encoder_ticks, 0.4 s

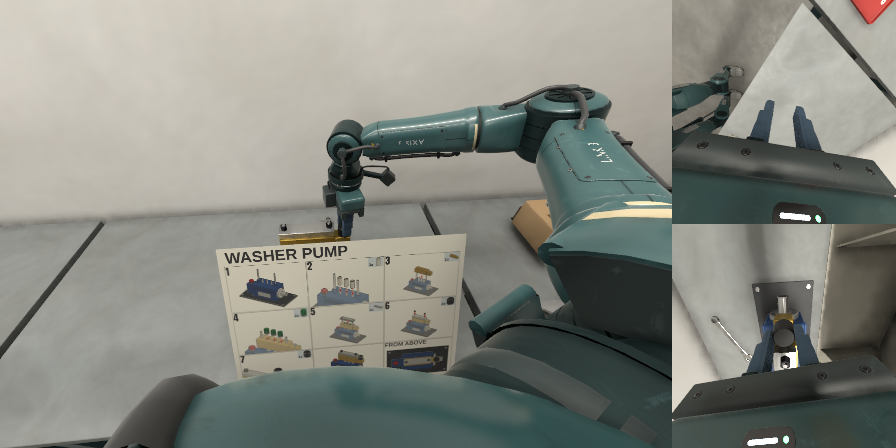R joints 92 54 -104 102 -92 78 -27, 457 -267 163, 0 0 -100, -97 26 0, 29. L joints 120 62 -122 94 -77 84 -62, 468 372 270, 0 1 -100, 100 0 0, 28. Torso joints 479. Base. Head -30 45. Camera 100 -40 589, 61 -35 -71, -50 -87 0
3091,2668,869,3211,1006,2936,1736,29,3410,2750,662,3120,1171,3007,1343,28,479,0,0,2048,1710,2559

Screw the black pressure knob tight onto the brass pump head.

3081,2667,882,3209,1002,2944,2043,19,3410,2751,662,3121,1171,3007,1343,28,479,0,0,2048,1710,2559
